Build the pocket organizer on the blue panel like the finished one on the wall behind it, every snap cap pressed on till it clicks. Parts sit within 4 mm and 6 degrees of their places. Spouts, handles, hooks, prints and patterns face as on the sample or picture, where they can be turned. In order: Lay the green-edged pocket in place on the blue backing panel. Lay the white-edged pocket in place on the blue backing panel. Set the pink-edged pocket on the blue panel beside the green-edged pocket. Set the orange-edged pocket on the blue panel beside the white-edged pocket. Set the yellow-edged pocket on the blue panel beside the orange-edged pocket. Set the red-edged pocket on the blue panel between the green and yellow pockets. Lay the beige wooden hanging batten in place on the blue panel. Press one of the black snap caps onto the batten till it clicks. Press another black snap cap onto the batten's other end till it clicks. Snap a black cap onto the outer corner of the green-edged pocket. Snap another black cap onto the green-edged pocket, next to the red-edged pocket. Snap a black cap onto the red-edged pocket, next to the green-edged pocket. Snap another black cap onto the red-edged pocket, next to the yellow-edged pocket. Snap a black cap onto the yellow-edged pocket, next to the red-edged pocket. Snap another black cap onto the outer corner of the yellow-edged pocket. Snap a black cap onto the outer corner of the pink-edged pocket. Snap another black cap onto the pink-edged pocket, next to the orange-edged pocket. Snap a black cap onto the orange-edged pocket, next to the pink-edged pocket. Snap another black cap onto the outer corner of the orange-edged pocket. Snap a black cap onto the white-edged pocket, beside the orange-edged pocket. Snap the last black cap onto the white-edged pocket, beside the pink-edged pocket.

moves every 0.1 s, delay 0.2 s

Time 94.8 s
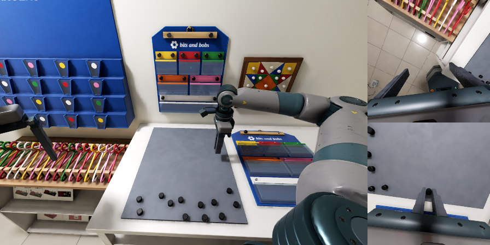C533 R547620377499600500504500600018e626556338 L390584319500600500582500557128e356530242 E465533

R580499537
R580498537
R581499537
R581498537
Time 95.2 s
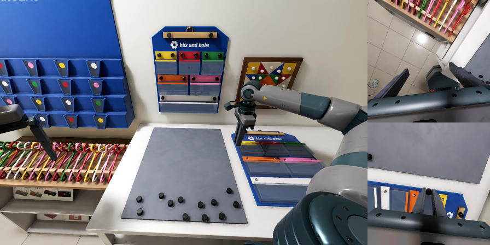C533 R574620390499600500504501600018e634557327 L390584319500600500582500557128e356530242 E465533

R581499537
R580499537
R580498538
R579498537
